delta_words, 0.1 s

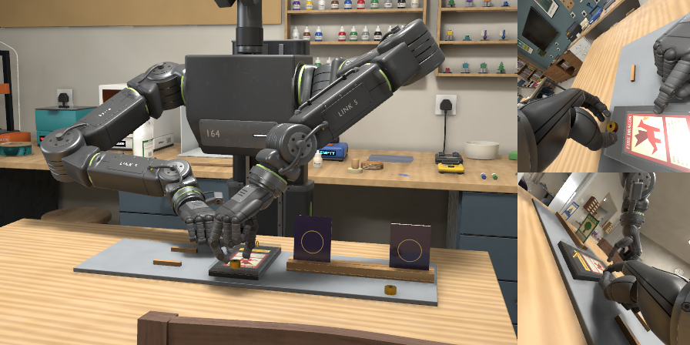R -80 349 1117, 20 89 -41, 38 -45 -81, 0, tips 28 65 79, 24 92 102, 4 34 54, -8 32 50, -19 31 46. L -37 308 1001, 1 100 0, 90 -1 44, 26, tips 13 -20 104, 20 -58 105, 6 -58 105, -8 -34 56, -18 -32 50. Base. Camera 354, 0 17 99, 100 0 0

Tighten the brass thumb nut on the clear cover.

R left 1 down 5 tipaway 1 tipleft 1t500501500i499486503m500500500r500500501l500500500 L away 1 ccw 17 open 1t500501500i500501500m500501500r500500500l500500499 B500500500
